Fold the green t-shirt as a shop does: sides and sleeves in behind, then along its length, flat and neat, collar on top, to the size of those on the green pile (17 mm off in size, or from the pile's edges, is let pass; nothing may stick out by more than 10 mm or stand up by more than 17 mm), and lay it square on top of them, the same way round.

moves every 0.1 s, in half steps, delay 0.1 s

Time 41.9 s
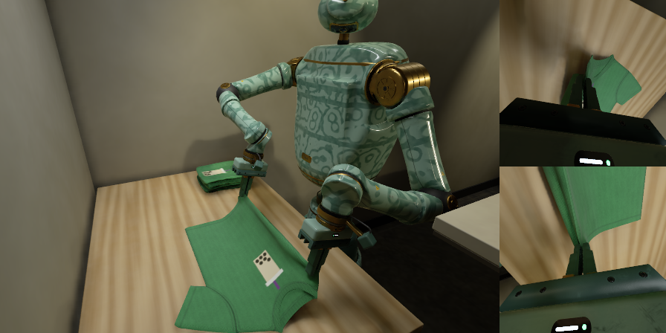C523 R496618457477597489412474460004e478540524 L537619368476597489412474461005e616587396

R512512507 L512512505
L504504501
hold
hold
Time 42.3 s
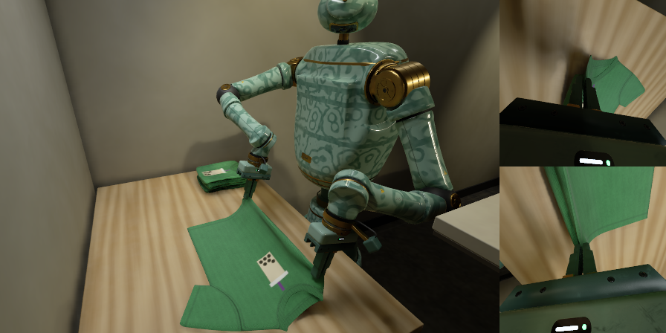C523 R498620458476597489412474460004e478541524 L539621369477597489412474460005e618587397

hold
R504504501499500502500 L503506503499500502500
R507512502497500505500e502498491 L507512504497498505500
R509518504498500507500e503496487 L510518506498498507500
R512518505496500507500e505498486 L512520505498500509500
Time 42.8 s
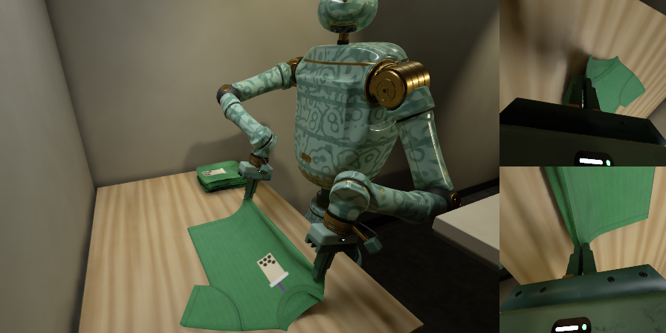C523 R499621458475596489412473460004e478541523 L540622370475596488412473460005e619587399

R514520507496500507500 L514522507496500507500
R517522508496500507500 L516522506496500507500
R519524510498500507500 L519522508496500507500
R521522509498500507500e508506481 L521522509496500507500
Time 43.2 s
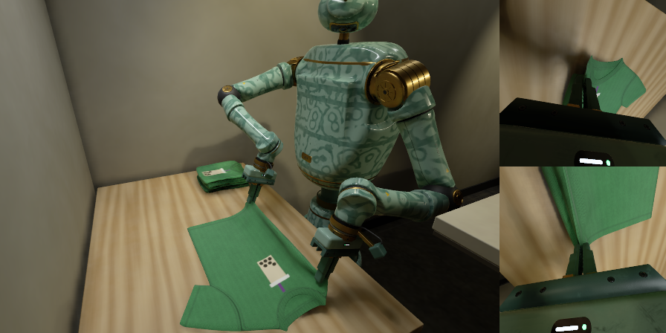C523 R501626459470594486414467461004e479542521 L542626371470594486414467461005e625587404

R521522509498500507500e507492469 L521522509497500505500
R521520509e507482463 L519520510497500505500
R519518508499500502500e509482463 L519518508
R519514508499500502500e510486466 L519516508499500504500
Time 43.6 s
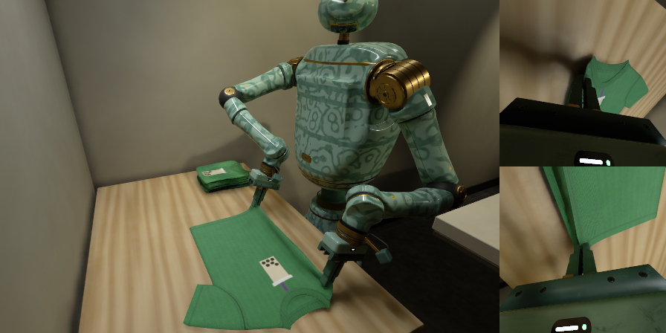C523 R505631461466593484415463462004e481542515 L546631373466593485415463462005e631587409

R517514508e509490473 L515514509
R512510505501500502500e509492477 L512510507499500502500
R507506502e507496486 L507506504
hold
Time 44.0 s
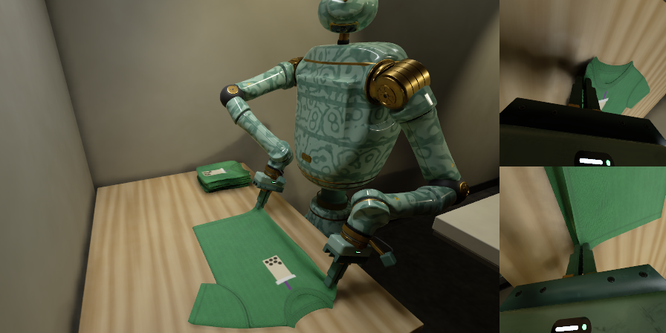C523 R508633462465592483416461462004e483540509 L549634374464592484416461462005e635586413

hold
hold
R501498502500500500510 L501498502500498500510
R502496501500500500520 L501496502502498499520
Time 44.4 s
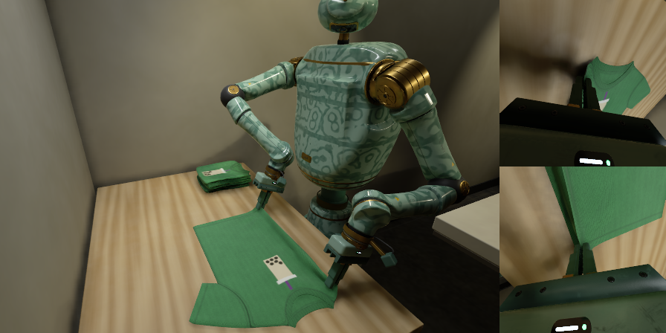C523 R509634462465592484416461462005e483540509 L550635374464592484416461462005e635586413

R504496501 L503494503
R506494500500500500509 L503494503500500500509
R504494501 L505494503
R505492503 L505492503
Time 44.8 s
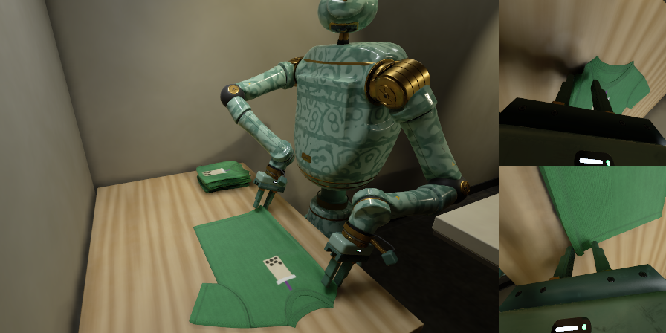C523 R510633463465592484416461462033e483539508 L550633375464592484417461461034e636585414

R505488503502500499500 L507488502501500498500
R507482502501500498500 L507484502501500496500
R507476502502500493500 L507476502502500493500
R505470503504500491500 L504470501504500491500e491500480
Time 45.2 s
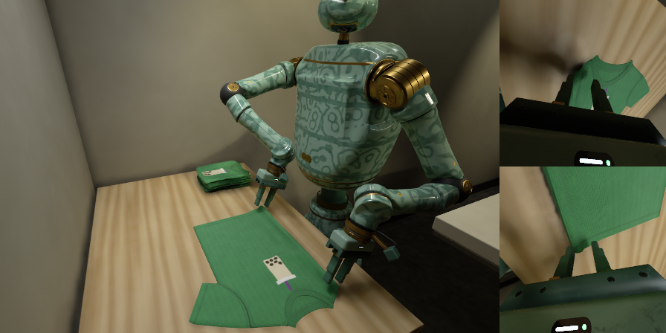C523 R511630463466593485416463462033e483538508 L551631376466593484416463461034e636585413

R500464500505500488500 L500462500505500488500e482502472
R495458497505500488500 L496458499505502488500
R488454495507500486500 L489456497509500485500
R481454492508500483500 L480454493510500483500
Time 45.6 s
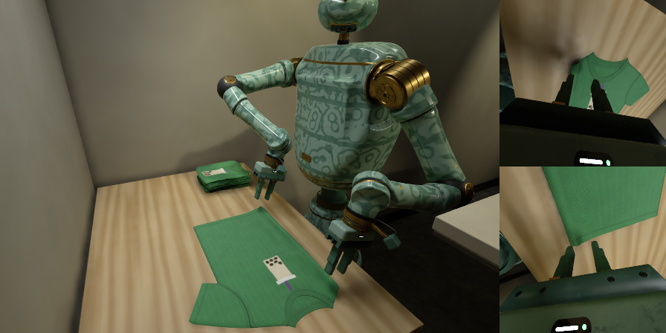C523 R510622463473596488413471460033e480532511 L551623375473596488413471460034e633585407

R469452485508500481500 L467452486508500481500
R458452482508500481500 L458452482508502481500
R446452477508500483500 L446452477510502481500e417464404
R437454473508500483500 L439452472510500483500e410456410
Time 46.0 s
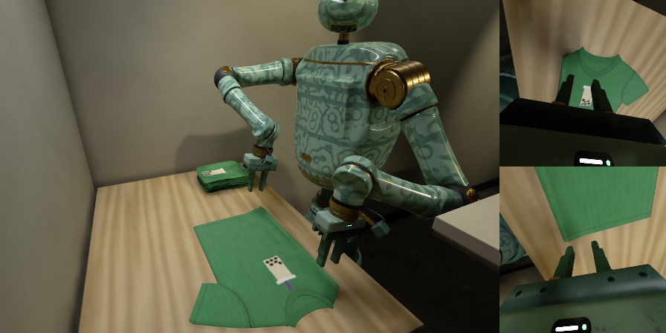C523 R504612460486599494410485459033e477525517 L544613372486599493410484459034e622581390

R433460472506500484500 L436460469509500485500e411456426
R435470471507500486500 L437470471507500486500e414462448
R444482475505500488500 L444480475505500488500e425472466
R456490481504500491500 L454486481504500493500e442474476
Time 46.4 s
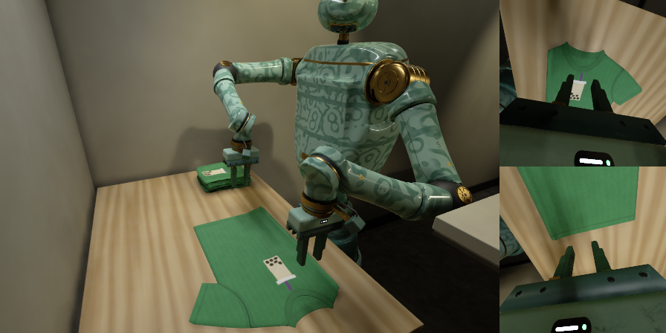C523 R490605454497600499409497458033e476520519 L531606366498600499409497458034e603573374

R475494490 L475494490
R491496496 L491496498500500500500
hold
hold
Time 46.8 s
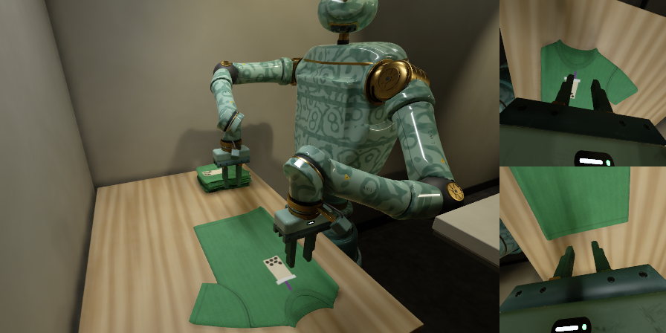C523 R486604452500600500409501458033e477520518 L526605364500600500409501458034e595569371

L500500500
R501500502 L498500501 B500500501
R501500504500502500500 L494500502500502500500 B500499504
R500500506 L490500503 B501498506
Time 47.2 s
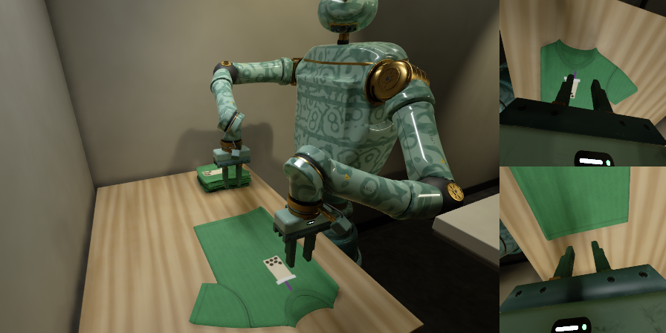C523 R486604452500600500409500458033e476520518 L526605364500600500409500458034e595569371

R498500509500504500500 L489498505500504500500 B501497509
R497498511500504500500 L485498506500504500500 B501497511
R497498513500506500500 L481500507500506500500 B501496513
R498498515500506500500 L479500506500506500500 B501495515
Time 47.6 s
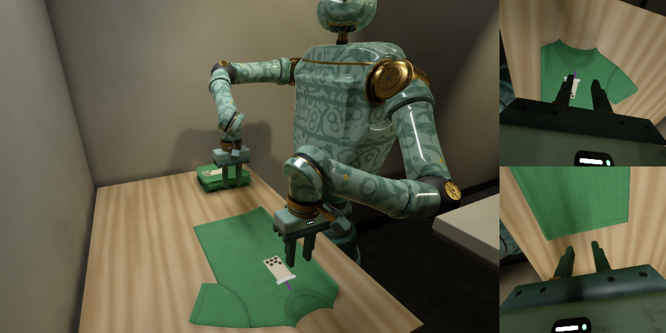C523 R485604452500600500409500458033e475520517 L526605364500600500409500458034e595569373

R498500517500508500500 L475500507500508500500 B501495518
R497500519500508500500 L473498507500508500500 B501494520
R497500519500508500500 L471498508500508500500 B502494521
R497498521500508500500 L470498510498508501500 B502493522
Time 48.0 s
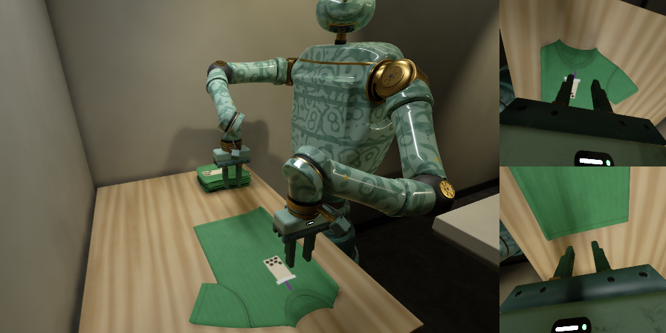C523 R486604452500600500409500459033e471520517 L526605364501600501409501458034e594570376

R495498522500510500500 L466498511499510502500 B502493523
R496500524500510500500 L468500510500510500500 B502493524
R498500523500510500500 L468498510500510500500 B502493525
R497500521500510500500 L467498509500510500500e464508513 B502493525
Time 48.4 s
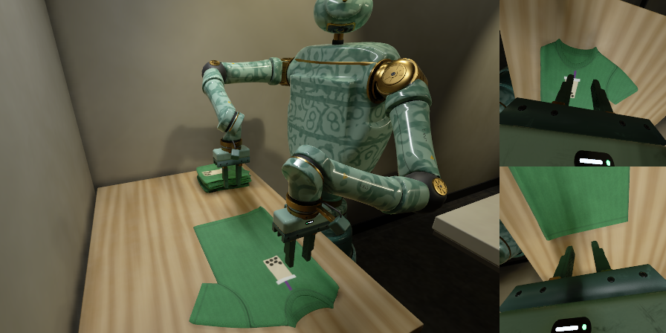C523 R485604452500600500409500459033e466520516 L526605364501600500409501459034e593570380

R497498521500510500500 L466498511501510502500 B502493525
R496498524500510500500 L466500511500510500500 B501493524
R496500524502510499500 L467498509498508501500 B501493523
R497500521502508499500 L470498510498508501500 B502493522
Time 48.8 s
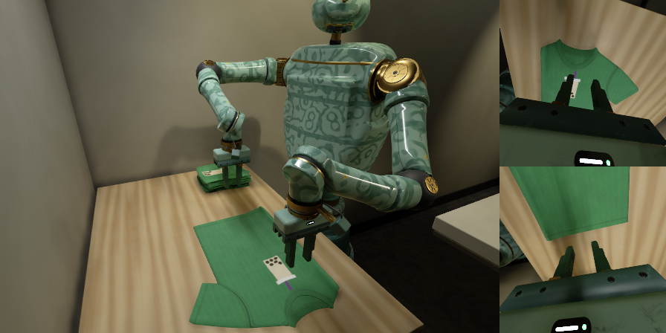C523 R486604452500600500409500459033e461519514 L526605364501600501409501459034e592571385

R499500519500508500500 L470498510501508502500 B502493522
R496500517500508500500 L471500508500508500500 B502494520
R496500517500508500500 L475498507500508500500 B501495518
R498498517500506500500 L479498507500506500500 B501495516
